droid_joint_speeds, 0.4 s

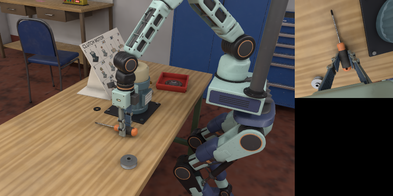R joints -41 44 12 98 -14 39 63, 361 399 24, 0 0 -100, -4 -100 0, 31. Torso joints 264. Base. Camera -41 1136 606, 35 -82 -46, -91 -41 4

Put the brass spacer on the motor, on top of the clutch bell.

[0.00, 0.00, 0.00, 0.00, 0.00, 0.00, 0.00, 0.64, 0.000, 0.000, 0.000, 0.000]
